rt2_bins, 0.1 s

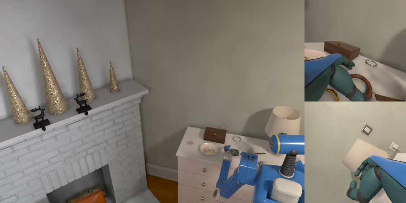R 469 65 360, 49 86 15, 87 -48 -10, 8, tips 17 31 106, 18 64 107, 6 43 74. L 538 369 33, 69 -47 -55, -61 -78 -9, 96, tips 15 12 123, 21 -106 124, 4 -106 125. Base. Camera -1232 197 1550, 76 41 -50, 45 -89 -6

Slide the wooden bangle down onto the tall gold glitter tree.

0 128 128 128 128 128 128 234 128 128 128 128 128 128 128 128 128 129 127 126 128 128 128 0 128 128 128 128 128 128 128 128 128 128 128 128
